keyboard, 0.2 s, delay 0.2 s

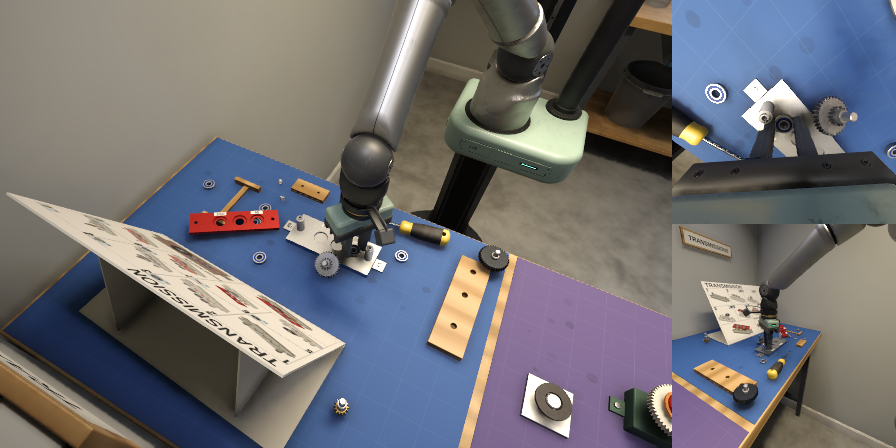R 63 608 419, 0 100 0, -89 0 -45, 24. Camera 1496, 4 79 61, 100 -5 0

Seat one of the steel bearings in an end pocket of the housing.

> f2 x24
